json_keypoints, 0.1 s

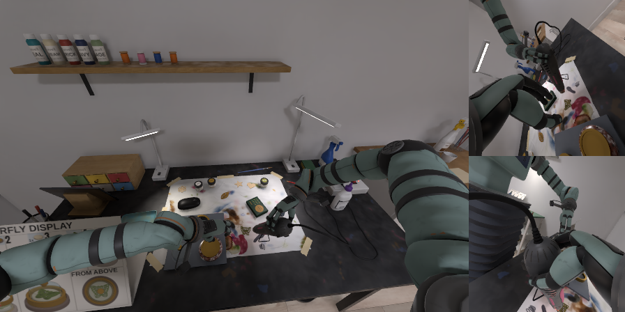R 358 -274 169, -45 34 -82, 4 93 36, 50, tips 14 8 104, 19 69 105, 4 72 105. L 382 -69 182, 20 -14 -97, -13 98 -17, 30, tips 13 -18 105, 18 -61 105, 4 -60 105. Base. Camera 108 -28 712, 76 -24 -61, -29 -96 2
{"right": {"points": [412.2, -314.8, 267.9, 356.6, -306.3, 156.2, 359.7, -240.8, 181.9], "thumb": [13.6, 7.9, 104.2], "index": [18.9, 69.5, 105.3], "middle": [3.6, 72.3, 105.2]}, "left": {"points": [358.2, -51.7, 298.6, 378.8, -44.2, 178.0, 385.4, -93.1, 186.5], "thumb": [12.8, -17.9, 104.7], "index": [18.1, -60.6, 105.4], "middle": [3.5, -60.5, 105.5]}, "base": [0.0, 0.0, 0.000]}

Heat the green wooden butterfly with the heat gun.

{"right": {"points": [406.5, -311.5, 269.0, 350.9, -296.2, 160.2, 353.3, -244.4, 180.5], "thumb": [17.7, 53.0, 88.2], "index": [16.6, 38.6, 97.2], "middle": [3.6, 52.1, 99.6]}, "left": {"points": [358.1, -51.5, 298.7, 378.7, -44.1, 178.1, 385.2, -92.8, 186.5], "thumb": [13.2, -18.4, 104.4], "index": [17.6, -61.1, 105.3]}, "base": [0.1, -0.1, 0.000]}
